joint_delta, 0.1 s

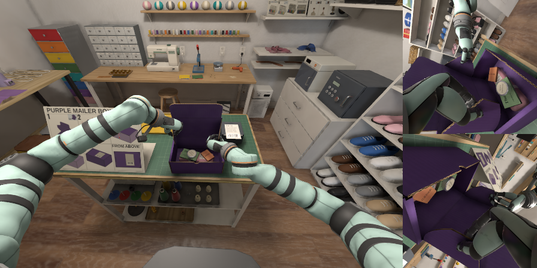R joints 39 34 -50 111 8 -49 -10, 536 -33 170, 95 -9 -30, 11 99 3, 0, tips 13 21 104, 16 30 101, 4 31 101. L joints 56 53 -44 101 95 -68 -16, 529 130 188, 37 3 -93, -18 98 -4, 0, tips 13 -20 104, 16 -30 100, 4 -31 101. Torso joints 326. Base. Head 3 41. Camera 102 5 601, 72 4 -69, 5 -100 0

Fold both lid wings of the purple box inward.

R450489503491373575493500t503528489i498488491m500496498 L455509510551420543490500t502473490i498512491m500503498 B500500500
